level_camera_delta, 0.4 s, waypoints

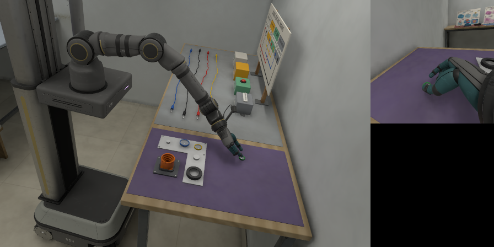R 302 670 780, 76 64 -11, -14 0 -99, 13, tips 13 21 104, 13 58 105, 5 36 62. Base. Camera 701, 7 58 81, 99 -13 0

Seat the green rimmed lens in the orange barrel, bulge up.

R506516498500502500497t500502500i500498500m500500500
